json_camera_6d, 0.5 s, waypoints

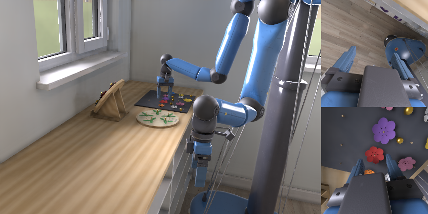R 21 -63 1772, -7 94 34, 97 -3 26, 58. L 119 211 925, -6 94 35, 0 -35 94, 94. Base. Camera 603, 6 -94 -35
{"right": {"position": [0.021, -0.063, 1.772], "rotation": [-0.251, -0.346, 0.904, 0.966, -0.026, 0.258], "gripper": 0.058}, "left": {"position": [0.119, 0.211, 0.925], "rotation": [-0.998, -0.057, -0.020, 0.001, -0.346, 0.938], "gripper": 0.094}, "base": [0.000, 0.000, 0.000]}

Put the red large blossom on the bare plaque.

{"right": {"position": [0.019, -0.040, 1.785], "rotation": [-0.259, -0.349, 0.900, 0.964, -0.038, 0.263], "gripper": 0.058}, "left": {"position": [0.119, 0.211, 0.925], "rotation": [-0.998, -0.057, -0.020, 0.001, -0.346, 0.938], "gripper": 0.094}, "base": [0.000, 0.000, 0.000]}
